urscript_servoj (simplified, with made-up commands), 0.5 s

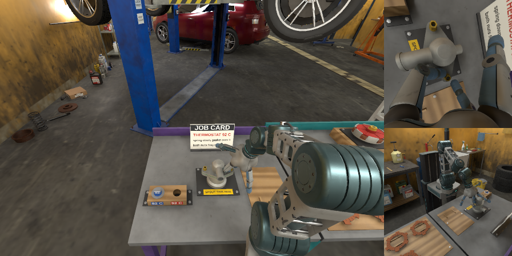R joints 25 -14 -16 143 -17 35 61, 506 -37 962, 32 19 -93, 51 -86 0, 22, tips 0 -19 155, 114 0 146, 0 22 158, -112 0 147. Torso joints 572. Base. Camera 26 159 1557, 79 -3 -61, -4 -100 0
servoj([0.4281, -0.2412, -0.2782, 2.4922, -0.3054, 0.6122, 1.0674])
rq_move(220)
set_thumb([0.000, -0.019, 0.155])
set_index([0.114, 0.000, 0.146])
set_middle([0.000, 0.022, 0.158])
set_ring([-0.112, 0.000, 0.147])
set_torso([0.572])
set_base([0.000, 0.000, 0.0000])

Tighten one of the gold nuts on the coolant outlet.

servoj([0.5104, -0.3307, -0.0462, 2.2296, -0.4130, 0.8580, 0.5282])
rq_move(204)
set_thumb([0.000, -0.030, 0.159])
set_index([0.123, 0.000, 0.139])
set_middle([0.000, 0.022, 0.157])
set_ring([-0.124, 0.000, 0.138])
set_base([0.000, 0.000, 0.0002])
